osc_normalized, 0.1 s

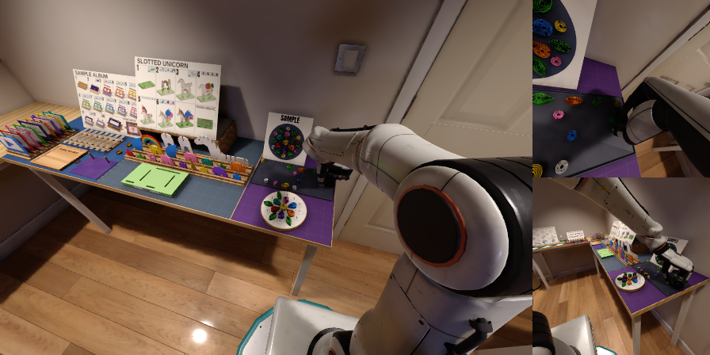R 616 80 26, 0 0 -100, 81 -58 0, 2, tips 21 48 177, 23 81 178, 9 62 99, -14 58 88, -30 57 80. Camera 20 177 611, 68 17 -71, 25 -97 0

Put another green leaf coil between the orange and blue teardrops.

[-0.001, 0.001, 0.016, 0.000, 0.000, 0.000, 1.00, 0.000, 0.000, 0.000, 0.000, 0.000, 0.000, 0.000, 0.000, 0.000, 0.000, 0.000, 0.000, 0.000, 0.000, 0.000]
